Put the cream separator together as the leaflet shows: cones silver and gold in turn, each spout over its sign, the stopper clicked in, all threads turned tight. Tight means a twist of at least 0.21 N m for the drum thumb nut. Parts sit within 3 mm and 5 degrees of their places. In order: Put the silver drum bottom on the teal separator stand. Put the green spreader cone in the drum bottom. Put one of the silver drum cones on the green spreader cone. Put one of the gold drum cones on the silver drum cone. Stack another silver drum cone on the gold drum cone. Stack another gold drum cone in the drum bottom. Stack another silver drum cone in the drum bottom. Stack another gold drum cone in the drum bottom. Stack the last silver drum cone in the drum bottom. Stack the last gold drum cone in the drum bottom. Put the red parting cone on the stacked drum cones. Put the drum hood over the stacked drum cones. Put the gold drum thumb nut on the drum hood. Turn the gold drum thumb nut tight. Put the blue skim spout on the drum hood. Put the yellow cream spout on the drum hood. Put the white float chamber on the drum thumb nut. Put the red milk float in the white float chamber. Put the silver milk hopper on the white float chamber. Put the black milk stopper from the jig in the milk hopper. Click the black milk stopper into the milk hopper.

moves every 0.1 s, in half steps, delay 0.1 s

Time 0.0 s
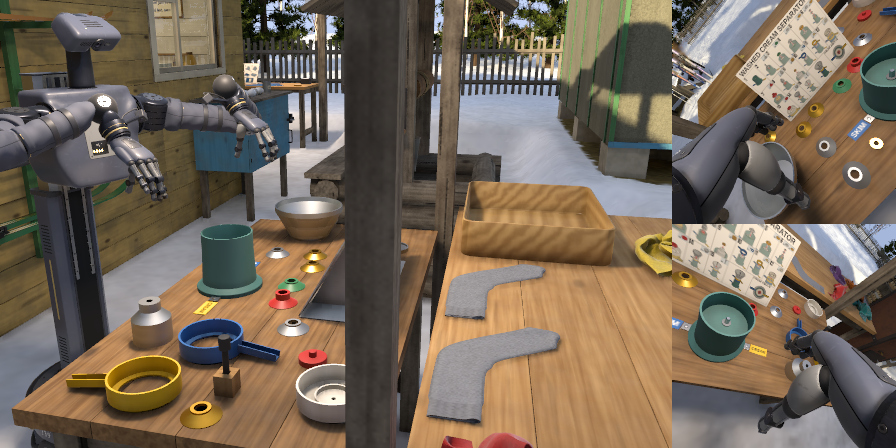C517 R382587600500600500586500449096t515488623i521606624m504606625r487607622l472604602e305561557 L436581683500600500414500551096t515512623i521394624m504394625r488393622l472396602e422566770

hold
B505500504
B518500514
B534501527
L511506498 B545501535
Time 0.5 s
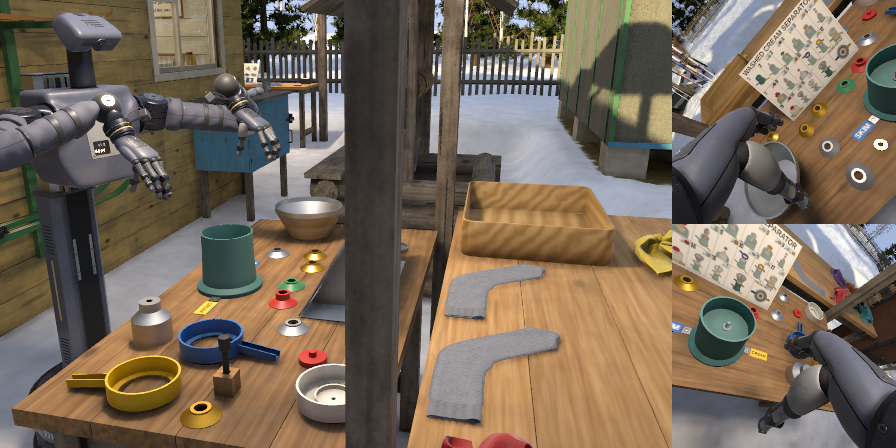C517 R391586600501600500588499452096t515488623i521606624m504606625r487607622l472604602e317561554 L442580686501600500412501548096t515512623i521394624m504394625r488393622l472396602e425566771

R513506499 B547502536
B541501531
B527501520
R489494502 L489494502 B512500505
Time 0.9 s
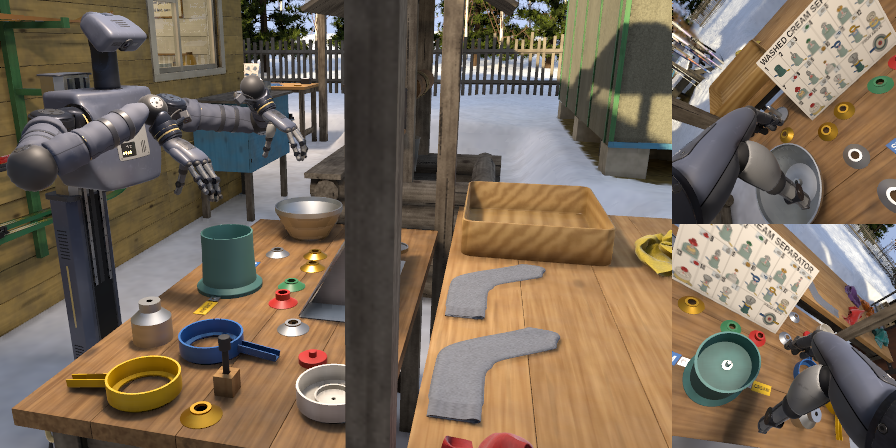C517 R417587600499600500592501460096t515488623i521606624m504606625r487607622l472604602e345561548 L460581690499600500408499540096t515512623i521394624m504394625r488393622l472396602e433566773

R488494499 B512500491
B526500477
L505502493 B541499468
R516510491 B547499463
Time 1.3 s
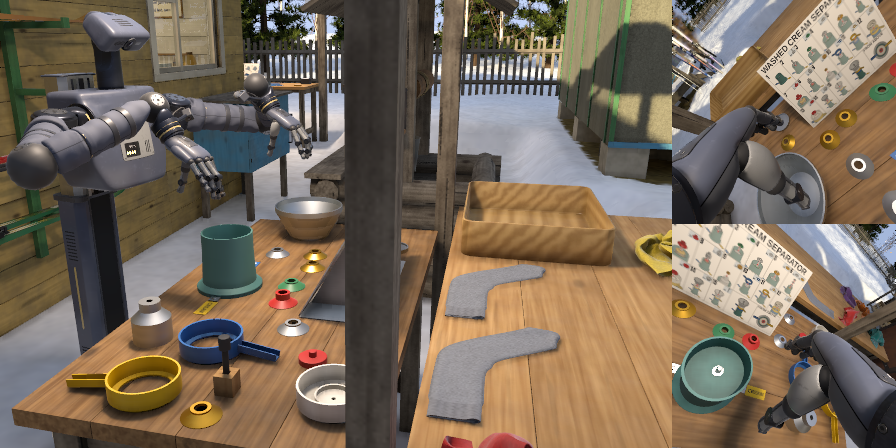C517 R421586588500600500589500454096t515488623i521606624m504606625r487607622l472604602e347561542 L470580675500600499411500546096t515512623i521394624m504394625r488393622l472396602e447566763

L510506492 B544499466
B533499474
B516500486
R490494508 L489494509 B498500489
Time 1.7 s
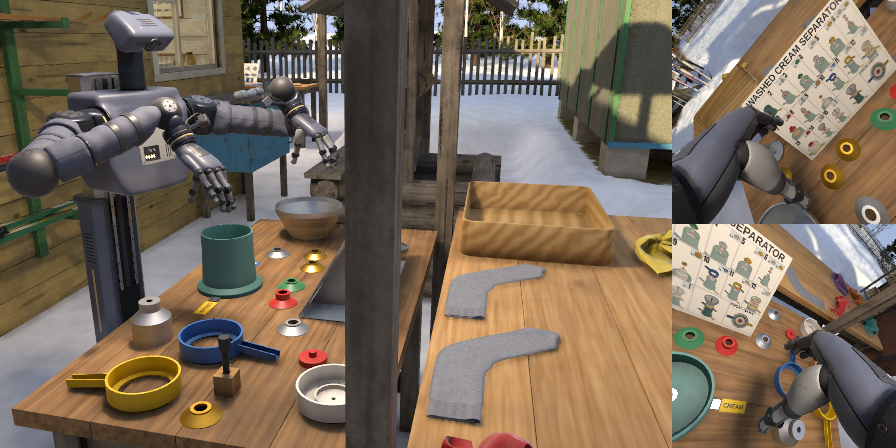C517 R426587576500600501586501448096t515488623i521606624m504606625r487607622l472604602e349561535 L480581659500600500414499552096t515512623i521394624m504394625r488393622l472396602e466566746

L493496510 B482500478
L495498504 B471501460
B463501446
R493498495 L493496495 B461502442
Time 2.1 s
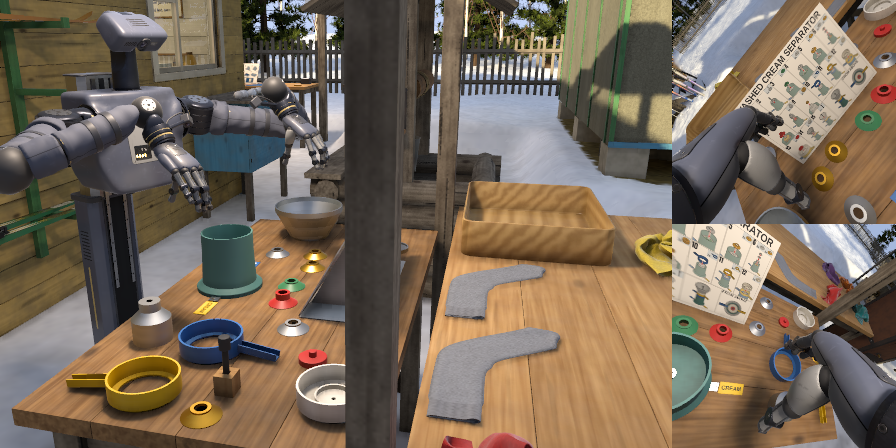C517 R406587575500600500580500440096t515488623i521606624m504606625r487607622l472604602e325561542 L469581653500600500420500560096t515512623i521394624m504394625r488393622l472396602e464566740

R496498499 B464501447
B473501460
B486500479
R508504498
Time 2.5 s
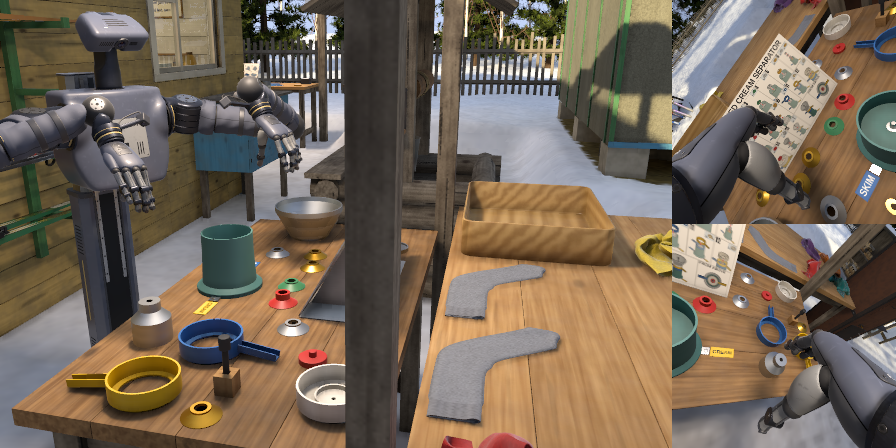C517 R382586576501600500572499430096t515488623i521606624m504606625r487607622l472604602e298561552 L454580645500600500428501570096t515512623i521394624m504394625r488393622l472396602e461566731

R509504497 L509506497
hold
R499498502 L498498503
hold
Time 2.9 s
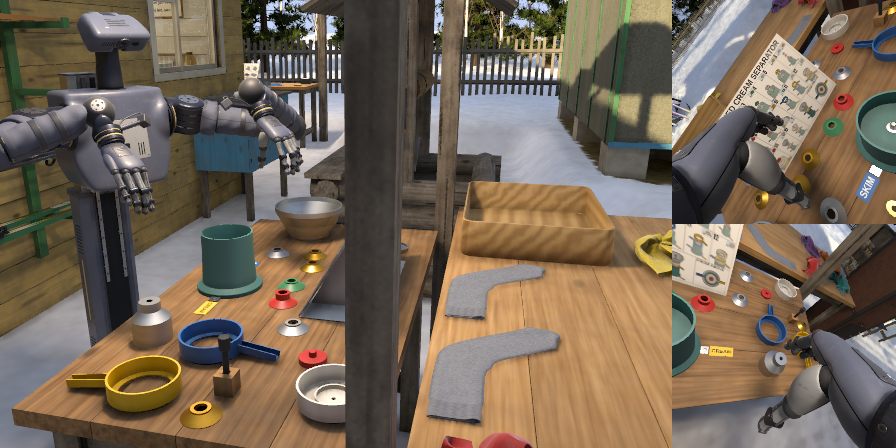C517 R384587576500600500572500430096t515488623i521606624m504606625r487607622l472604602e300561552 L456581645500600500428500570096t515512623i521394624m504394625r488393622l472396602e461566732

hold
hold
hold
hold
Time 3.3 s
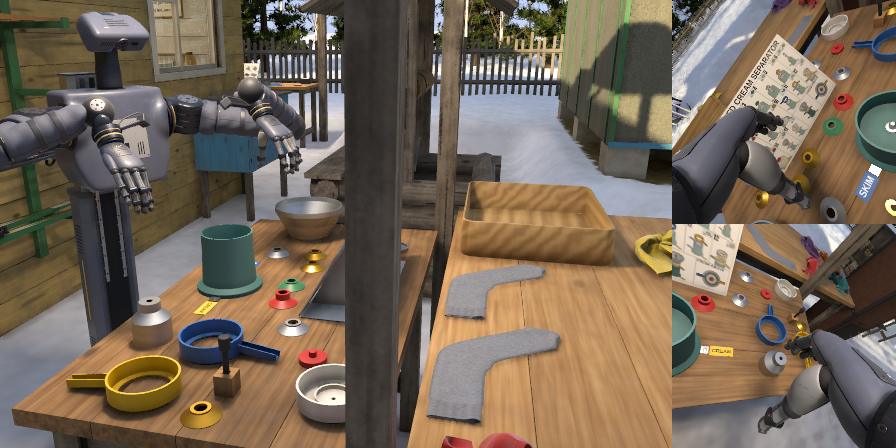C517 R384587576500600500572500430096t515488623i521606624m504606625r487607622l472604602e300561552 L456581645500600500428500570096t515512623i521394624m504394625r488393622l472396602e461566732

hold
hold
Li501500500r500511501l500502501
Li502500500m501500500r500542494l502524507
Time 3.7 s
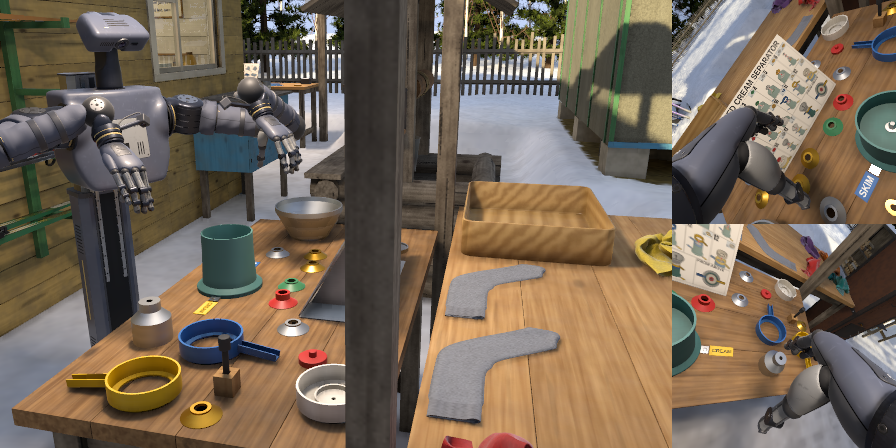C517 R384587576500600500572500430096t515488623i521606624m504606625r487607622l472604602e299561552 L456581645500600500428500570096t515512623i522394624m504394625r488400622l472398603e461566732

Li502500500m502500500r502564467l506554496
Lr503551448l507561468
Ll504538454
Ll502511463
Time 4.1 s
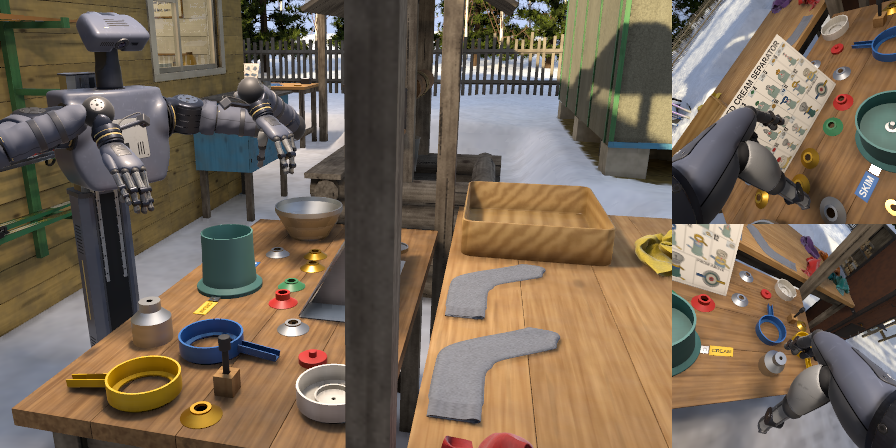C517 R384587576500600500572500430096t515488623i521606624m504606625r487607622l472604602e299561552 L456581645500600500428500570096t515512623i523394624m506394625r490460572l478462570e461566732

Ll500500483
Lt500499500i501502501m500501500r500500495l501500494
L508506513t500491501i501512501m500509500l500500498
L523514533t500489501i500514501m500512500
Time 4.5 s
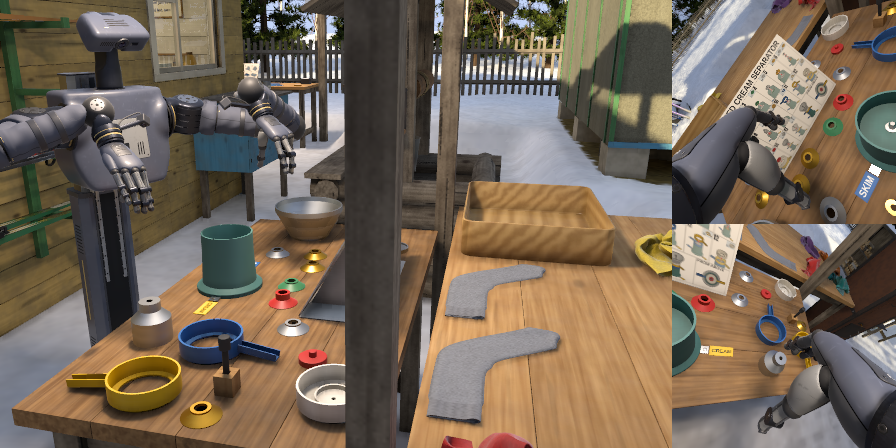C517 R384587575500600500572500430096t515488623i521606624m504606625r487607622l472604602e299561552 L457582646500600500428500570091t515507624i524403626m506399625r490460567l479461560e461566733

L542524556500498500500t500485501i500512500m500512500
L555532572500496500500t500488500i500510499m500512500
L565536579t500487500i500511500m500512500
L570538578500498500500t500486500i500512500m500512500
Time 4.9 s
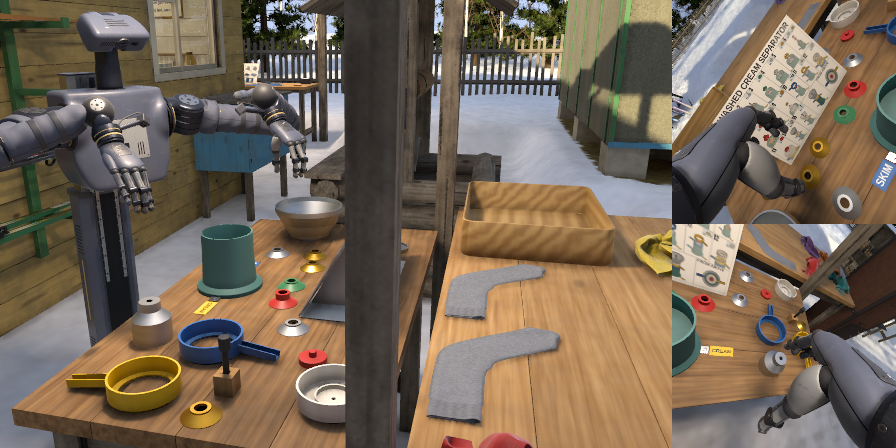C517 R384587576500600500572500430096t515488623i521606624m504606625r487607622l472604602e299561552 L468588660500600500427500568064t515493624i524415625m506413625r490460566l479461560e454564754

L574540573500496500500t500487500i500513500m500512500
L577540568t500489500i500510500m500512500
L582540561500496500500t500497500i500505500m500505500
L586542554t500498500i500503500m500505500
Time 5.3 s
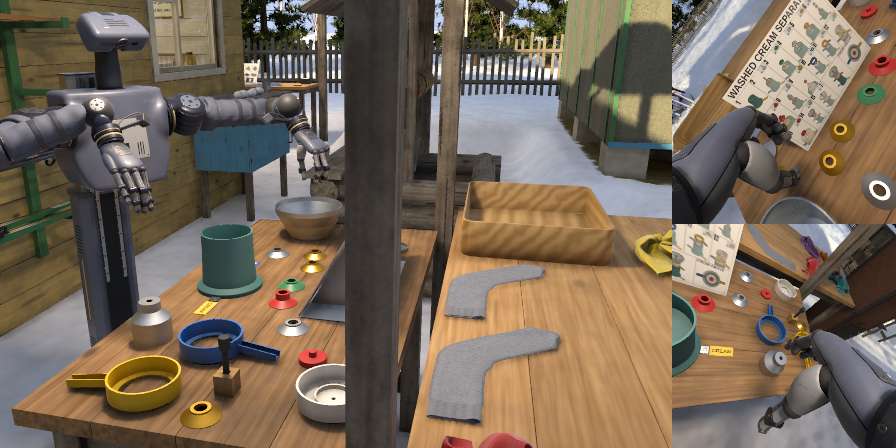C517 R384587576500600500572500430096t515488623i521606624m504606625r487607622l472604602e299561552 L484596674499600500425499567038t515480624i524428625m506426625r490460566l479461560e445556768

L594544543498498499500t500501500i500501500m500501500
L598544534498496499500t500491498i499505499m500506498r500499498l500500499
L599542522501496498500t500497500i500501500m500501500r500499500l501500500
L601540511501496498500t501490498i500505499m500505499r500500499l500500499
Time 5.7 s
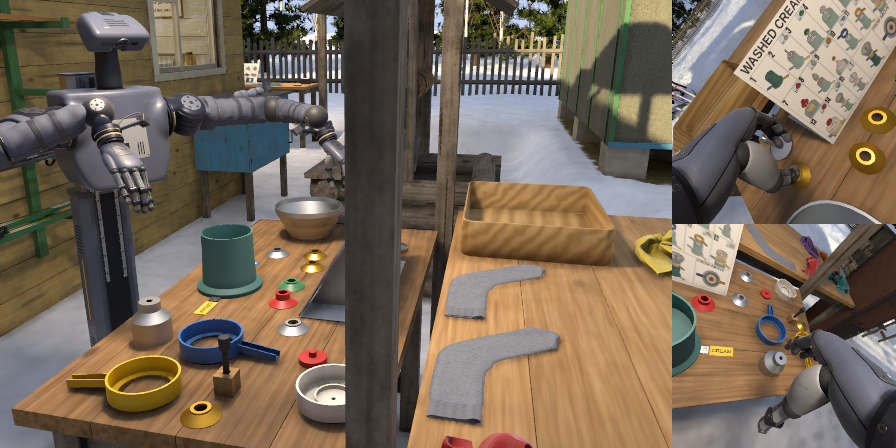C517 R384587576500600500572500430096t515488623i521606624m504606625r487607622l472604602e299561552 L505606682499600500424500565029t515475624i523431625m506430624r490460565l479461559e446558767

L603540503t500502501i501498501m500499501r500500501l500500501
L604540496e534544441
L601538491501496498500
L598534488i500499500
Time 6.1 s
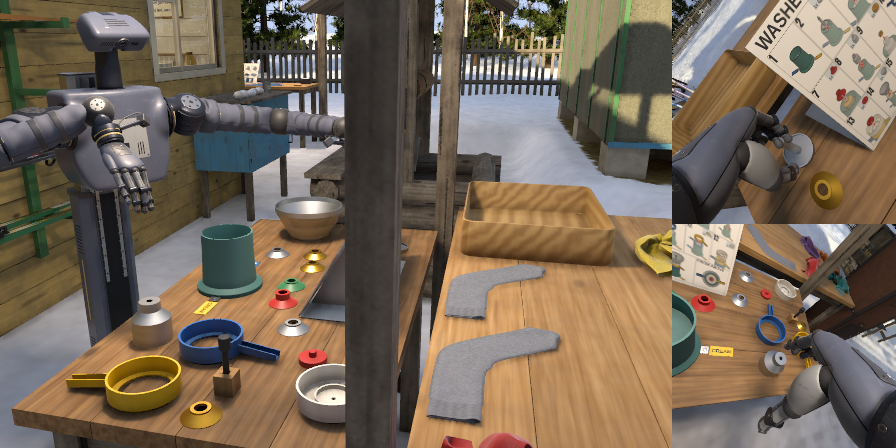C517 R384587576500600500572500430096t515488623i521606624m504606625r487607622l472604602e299561552 L530616683499600500422499563032t515476624i524430626m506430625r490460566l478461560e453568755

L582528486
L560520488498498499500
L535510492
L513502495
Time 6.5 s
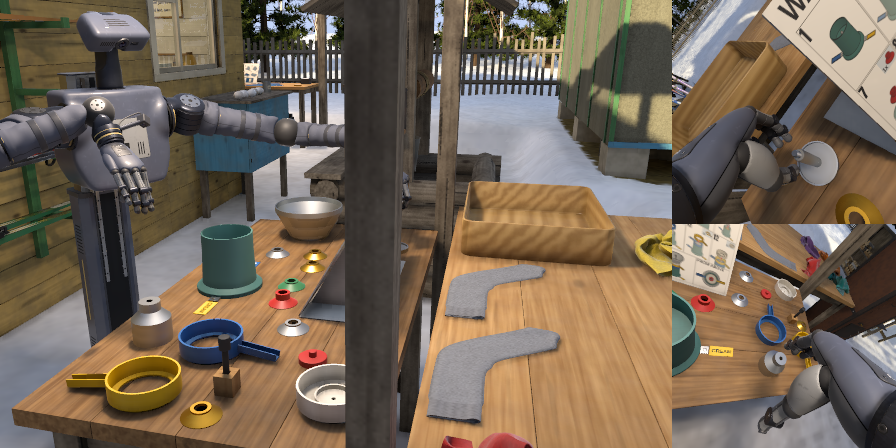C517 R384587576500600500572500430096t515488623i521606624m504606625r487607622l472604602e299561552 L542620681499600500422500562032t515477625i524430626m506430625r490460566l478461560e458573741

hold
hold
L498502499
L498520499
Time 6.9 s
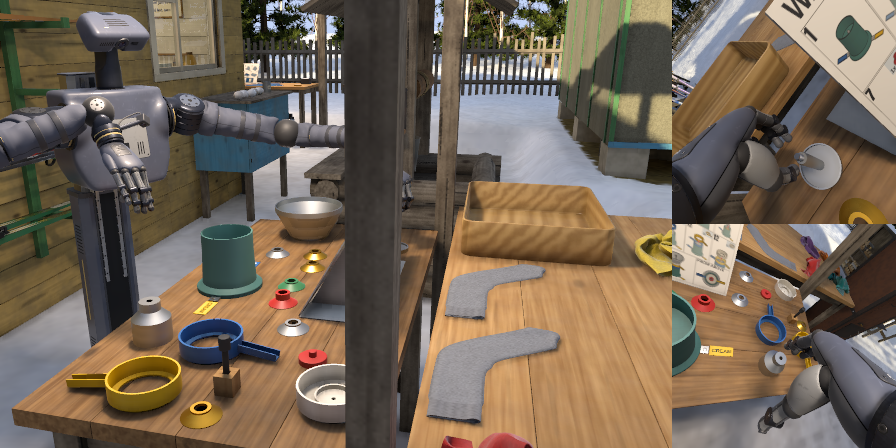C517 R384587576500600500572500430096t515488623i521606624m504606625r487607622l472604602e299561552 L542620681500600500422500562032t515477625i524430626m506430625r490460566l478461560e458573741

L499538497501500498500
L499550497
L501556498
L500548500
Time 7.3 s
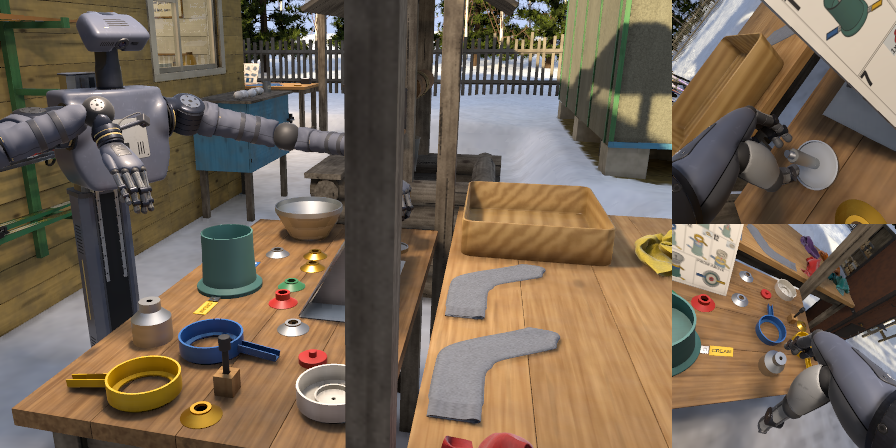C517 R384587576500600500572500430096t515488623i521606624m504606625r487607622l472604602e299561552 L542631680500600500422500562032t515477625i524430626m506430625r490460566l478461560e457577739

L498536499
L500518500
hold
L500500500
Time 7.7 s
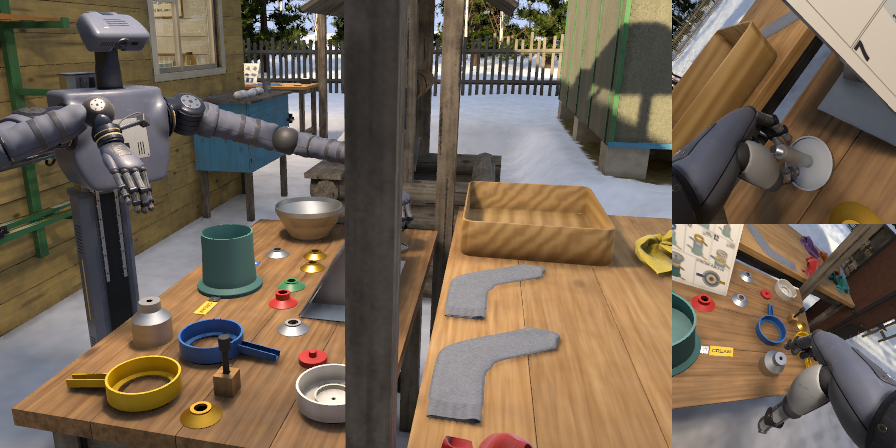C517 R384587576500600500572500430096t515488623i521606624m504606625r487607622l472604602e299561552 L542635680500600500422500562032t515477625i524430626m506430625r490460566l478461560e457579739

Lt500495500i500505500m500504500
Lt500494500i500506500m500505500
Li500506500
Lt500495500i500506500m500505500
Lt500501500i500506500m500505500
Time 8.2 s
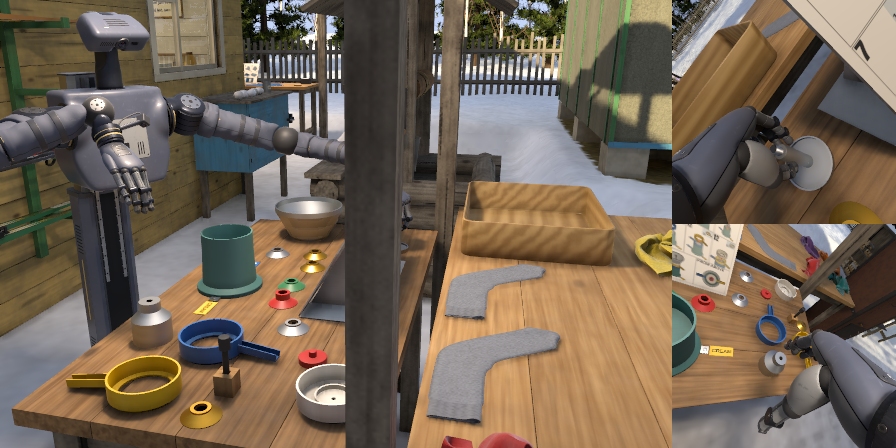C517 R384587576500600500572500430096t515488623i521606624m504606625r487607622l472604602e299561552 L542635680501600500422500562021t515471625i524436626m506435625r490460566l478461560e457579739

Lt500501500i500506500m500505500
Li499501500m501505500
Lm501505500
Lm500505500
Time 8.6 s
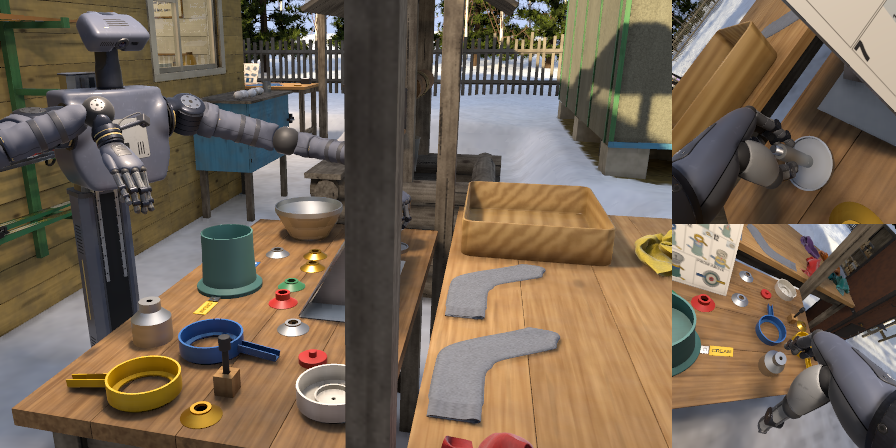C517 R384587576500600500572500430096t515488623i521606624m504606625r487607622l472604602e299561552 L542635680501600500422500562018t515473625i524439626m507441626r490460566l478461560e457579739

Lt500496499i500503499m500501499
Lt500491498i500506498m499502498r500500498l500500498
Lt500492499i500505499r500500497l501500497
Lt500492498
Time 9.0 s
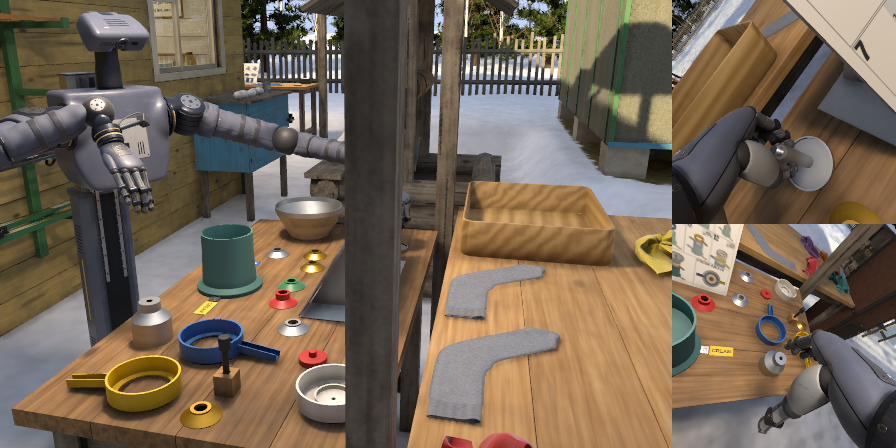C517 R384587576500600500572500430096t515488623i521606624m504606625r487607622l472604602e299561552 L542635680500600500422500562015t515471625i524441625m506442625r490460565l479461558e457579739

Lt501492498i499505499m500503499r500500497l501499497
Lt501491498r500500497
Ll500500498
Li499505498r500500497l500500498
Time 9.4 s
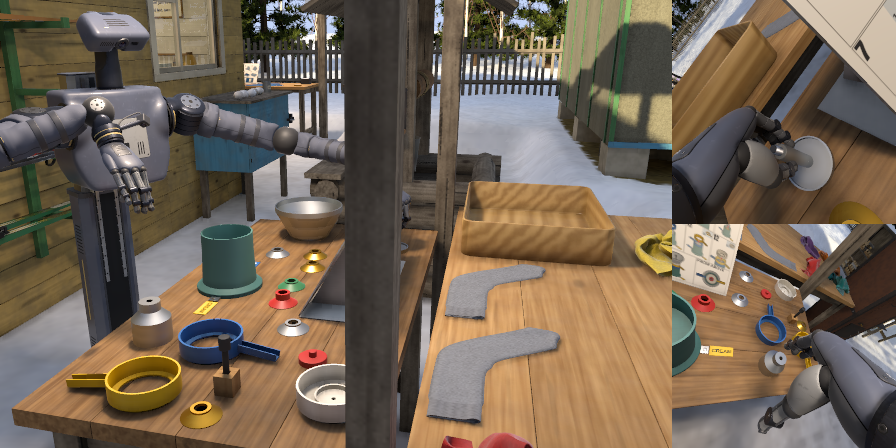C517 R384587576500600500572500430096t515488623i521606624m504606625r487607622l472604602e299561552 L542635680501600500422500562015t515471625i524441626m506442625r491460561l479460555e457579739

L500496500
L500472500r500500497l500499498
L500442500
L500414500t501490497i499506498r499499498l500499498
L497396501t501491497e508456513
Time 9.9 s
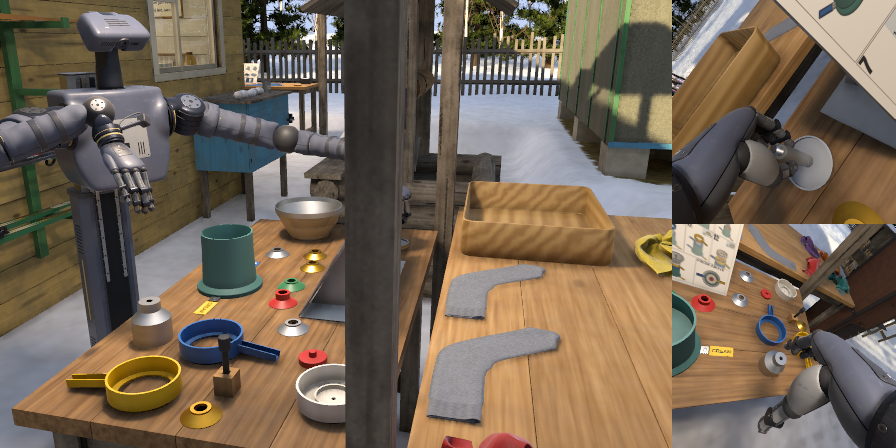C517 R384587576500600500572500430096t515488623i521606624m504606625r487607622l472604602e299561552 L542624680501600500422500562015t515471625i524441626m506442625r490460558l479459553e457575740

L489388498500504500500t501490497m500504498e504458515
L476392496500510500500t501489497i498507498r500499499l500499499e503462517
L450406492501514503500m500505498e494468530
L425422490501514503500r500499499e489474541
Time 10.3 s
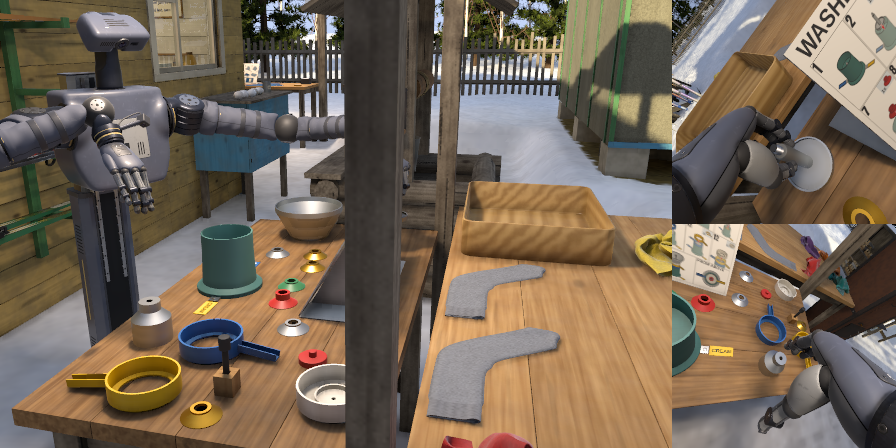C517 R384587576500600500572500430096t515488623i521606624m504606625r487607622l472604602e299561552 L536602679500600500426500567014t515471624i524441626m506442625r490458557l478458551e458566745

L408440485500516500500t502488497r500499499
L400452483500516500500
L395464479499516502500
L393472475499516502500
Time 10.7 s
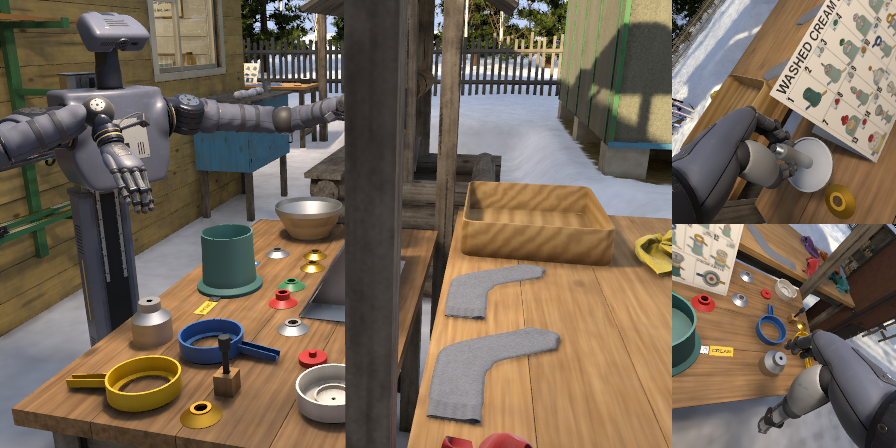C517 R384587576500600500572500430096t515488623i521606624m504606625r487607622l472604602e299561552 L516591676501600500434500575014t515471624i524441626m506442625r490458556l478458551e453562756

L392478470499516502500
L392482467501516503500
L394486464501518503500
L396488457499518502500
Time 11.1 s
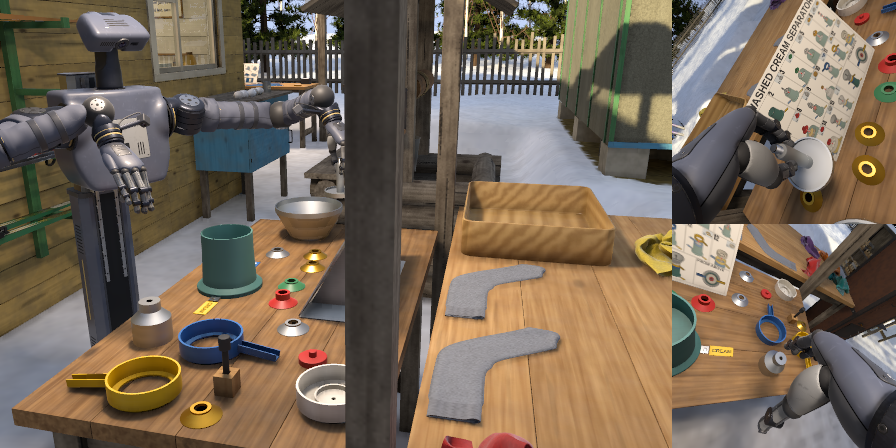C517 R384587576500600500572500430096t515488623i521606624m504606625r487607622l472604602e300561552 L495587670501600501442500581014t515471624i524441626m506442625r490458556l478458551e450560760

L397492451499516502500
L401494446499516502500
L405496440499516502500
L409498435501516503500e529518444
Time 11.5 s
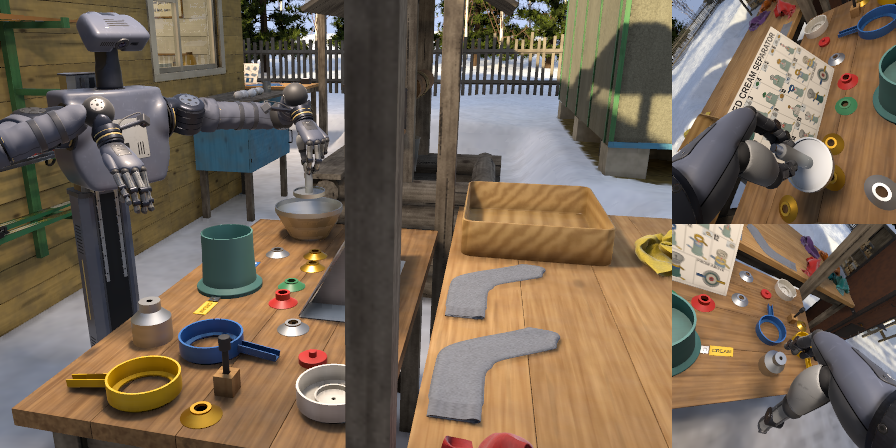C517 R384587576500600500572500430096t515488623i521606624m504606625r487607622l472604602e300561552 L474586659501600500452500588014t515471624i524441626m506442625r490458556l478458551e453562755

L411502429502516501500e532518432
L414502427500516500500e531522417
L418506422499516502500e528528410
L422508420499516502500
